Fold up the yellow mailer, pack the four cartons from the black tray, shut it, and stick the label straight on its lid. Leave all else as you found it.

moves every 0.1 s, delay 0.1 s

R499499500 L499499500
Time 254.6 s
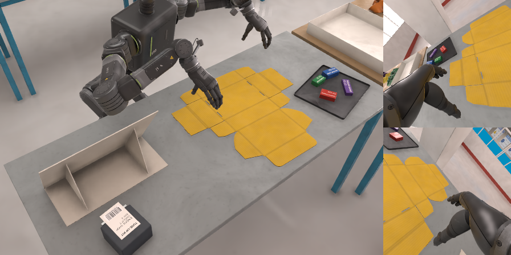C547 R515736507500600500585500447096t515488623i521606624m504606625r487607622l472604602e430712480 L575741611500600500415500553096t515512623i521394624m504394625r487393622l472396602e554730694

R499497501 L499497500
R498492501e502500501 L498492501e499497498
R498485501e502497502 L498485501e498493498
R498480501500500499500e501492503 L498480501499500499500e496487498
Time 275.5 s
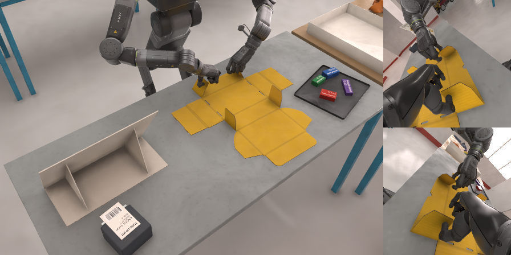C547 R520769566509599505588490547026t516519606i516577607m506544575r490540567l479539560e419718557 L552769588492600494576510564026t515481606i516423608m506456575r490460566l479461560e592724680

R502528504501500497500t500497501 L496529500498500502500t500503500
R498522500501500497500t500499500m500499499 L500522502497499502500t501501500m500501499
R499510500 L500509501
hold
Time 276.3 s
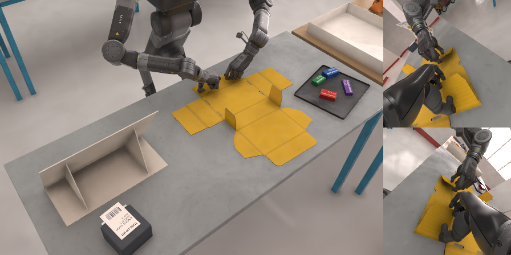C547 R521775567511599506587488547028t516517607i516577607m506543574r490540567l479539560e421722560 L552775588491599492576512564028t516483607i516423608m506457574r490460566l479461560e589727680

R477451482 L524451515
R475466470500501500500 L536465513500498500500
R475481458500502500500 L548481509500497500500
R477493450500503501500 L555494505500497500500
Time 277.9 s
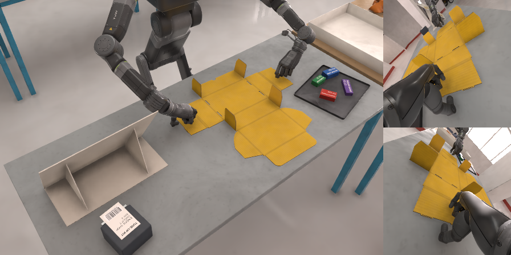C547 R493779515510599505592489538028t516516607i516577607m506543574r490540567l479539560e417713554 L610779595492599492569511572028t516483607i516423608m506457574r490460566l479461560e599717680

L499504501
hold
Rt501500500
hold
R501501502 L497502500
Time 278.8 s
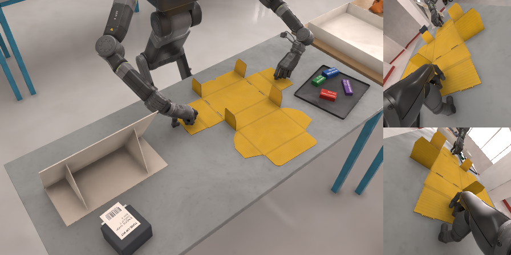C547 R494782516509599504592490538028t516517607i516577607m506543574r490540567l479539560e418714554 L609782594494600492569510572028t516483607i516423608m506457574r490460566l479461560e598718679

R504497504 L495497498
R502493503 L496494499
R502490503t501501500 L497491499
R502488503t501502499e496493497 L496488499t500498500
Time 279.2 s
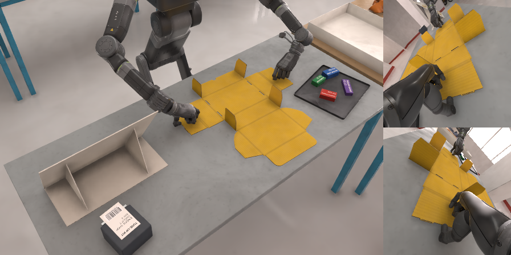C547 R495781517509599504592490538029t515516607i516577607m506543574r490540567l479539560e418714554 L608781593493600493569510572030t516485607i516423608m506457574r490460566l479461560e598718679

R503487504 L496486499
R504485504 L495484498t501497499
R506483506t501503499 L493483496
R509480507t501503498 L490481494
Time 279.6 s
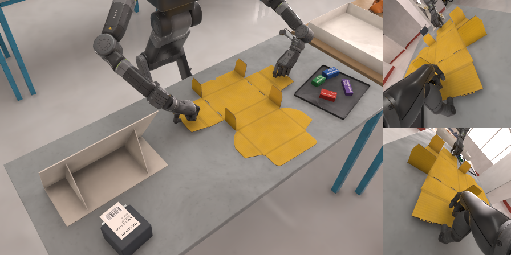C547 R496777517509599504592490538029t516515607i516577607m506543574r490540567l479539560e416712553 L607777593493600493569510572030t515485608i516423608m506457574r490460566l479461560e599717680

R512478509 L487479492t501496498
R515478512t501504498 L484478490t501496497
R517480514 L481480488t501495497
R516486513 L482486489
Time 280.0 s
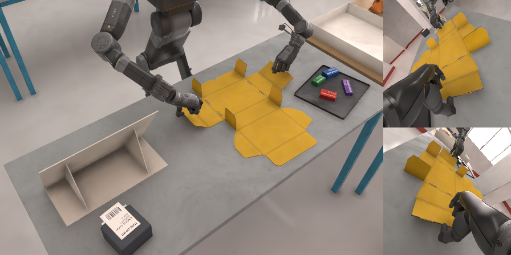C547 R499769519509600504592490538028t516516607i516577607m506543574r490540567l479539560e415710552 L604769591494600493569510572029t516484607i516423608m506457574r490460566l479461560e600715681

R510494508 L488494493
hold
hold
Rt500500499 Lt500501500
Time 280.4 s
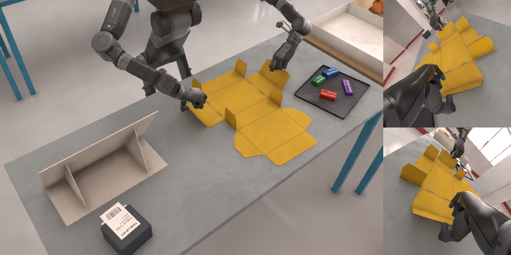C547 R503764522509599503592490538026t517519606i516577607m506543574r490540567l479539560e415709552 L600764588494600492569510572026t517480605i516423608m506457574r490460566l479461560e600714680

R501500503t499500500 L497500499
R500492502t500499500 L498492500t500502500
R499481500t500499500 L500482501t500502500
R500470500 L500470500
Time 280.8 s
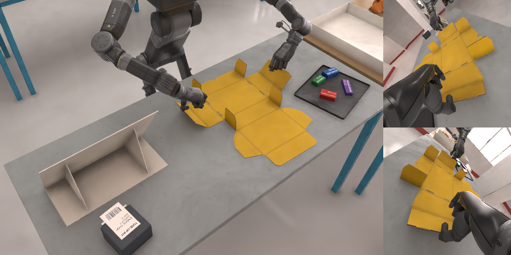C547 R503764522509599504592490538026t516518606i516577607m506543574r490540567l479539560e415709552 L600764588493599493569510572026t516481606i516423608m506457574r490460566l479461560e601714680

R502466504t500499500 L496466499t500501501
R502476504 L496476500
hold
Rt500499500
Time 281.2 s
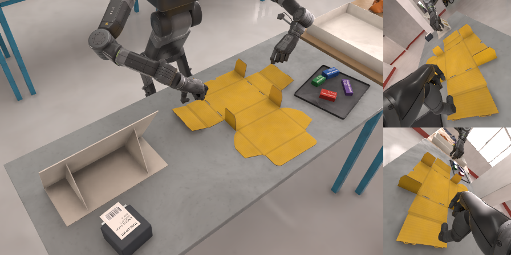C547 R504753523510599504592490538027t516518606i516577607m506543574r490540567l479539560e413705550 L599753588493599492569510572028t516483607i516423608m506457574r490460566l479461560e603711681

hold
L499499500
hold
hold
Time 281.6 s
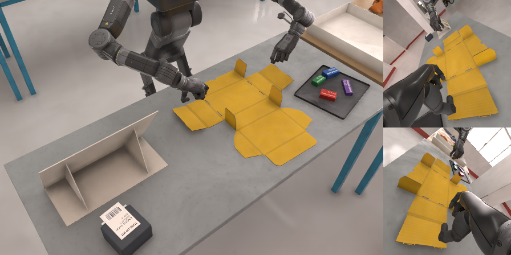C547 R504752523510599504592489538028t516517606i516577607m506543574r490540567l479539560e414705550 L599753588493599492569510572028t516483607i516423608m506457574r490460566l479461560e603711681

L498498501
hold
L499498501
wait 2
Rt500499501i500501502m500500501
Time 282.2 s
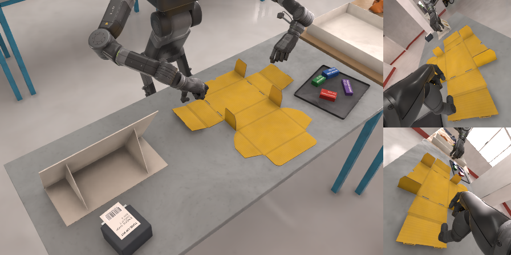C547 R504753523510599504592489538028t516517606i516577607m506543574r490540567l479539560e413705550 L599752588493599492569510572028t516483607i516423608m506457574r490460566l479461560e603711681

Rt501495509i500507511m500501512r500499504l500499501
Rt502487515i502518517m498514535r499502525l502496512
Rt498478515i503522514m498537546r496527550l499510538
Rt499478507i505516505m498557535r496558548l494543546
Rt499486501m500541515r498557526l491565526
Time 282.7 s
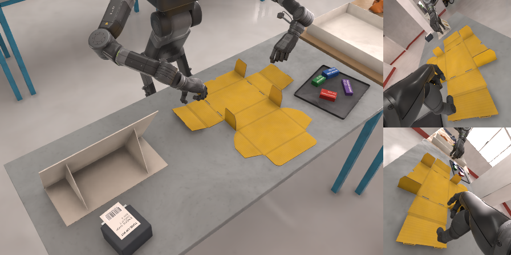C547 R504753523510599504592489538059t517503622i517597625m504557611r489543597l480536578e413705550 L599752588493599492569510572028t516483607i516423608m506457574r490460566l479461560e603711681

Rt499493499i502504499m500524501r501539504l495549504
Rm500511499r501517498l499525493
Rl500509496
Rr500503499
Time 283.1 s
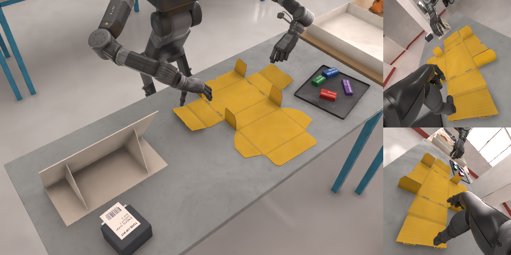C547 R504753523510599504592489538096t515488623i521602625m504601625r487602623l472598605e413705550 L599752588493599492569510572028t516483607i516423608m506457574r490460566l479461560e603711681

R500498508499499500500t500505501i500494501m500492500r500495500l500498501 L490499494t499506505i499495505
R500497520497497500500t500511501i500488501m500488500r500489500l501492504 L473500482501501499500t499510511i499490513e498502484
R501497530496496500500t500515501i500489500m500488500r500488500 L459500472502502498500t499512515i499489516
R501497532496496500500t500513500i500493499m500488500r500489500l500494503 L455499469502502497500t499516512i500486511
